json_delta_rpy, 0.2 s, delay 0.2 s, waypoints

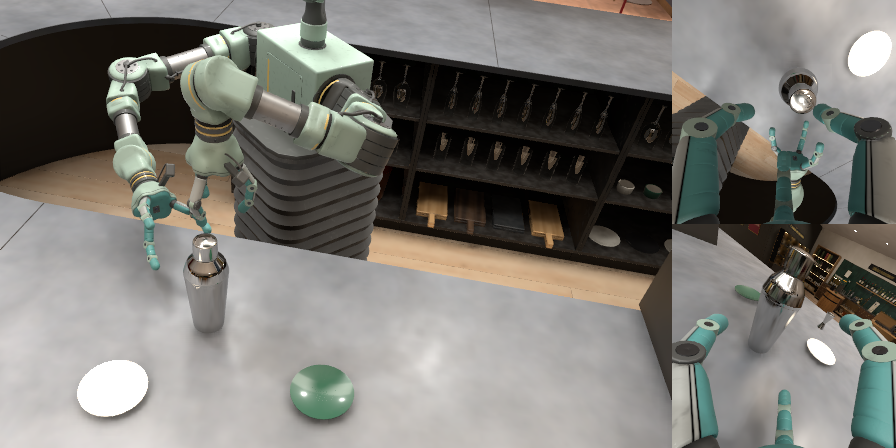R 524 248 128, 9 98 -18, 99 -10 -5, 135, tips 0 -76 147, 65 38 147, -65 38 147. L 483 376 285, -1 -2 -100, 86 50 -2, 75, tips 0 45 147, 40 -23 147, -39 -23 147. Camera 864 1154 942, -51 -60 -62, -80 59 10

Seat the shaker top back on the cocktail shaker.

{"right": {"position": {"x": -0.1, "y": 0.1, "z": -0.1}, "thumb": {"thumb_x": 0.0, "thumb_y": -0.2, "thumb_z": -0.3}, "index": {"index_x": 0.0, "index_y": -0.1, "index_z": 0.0}, "middle": {"middle_x": 0.9, "middle_y": -0.3, "middle_z": -0.3}}, "left": {"position": {"x": -15.4, "y": -5.2, "z": 16.3}, "rotation": {"roll": 0.2, "pitch": -0.2, "yaw": -0.3}, "thumb": {"thumb_x": 0.0, "thumb_y": -0.2, "thumb_z": 0.4}, "index": {"index_x": -0.5, "index_y": -0.3, "index_z": 0.2}, "middle": {"middle_x": -0.4, "middle_y": -0.1, "middle_z": 0.0}}}
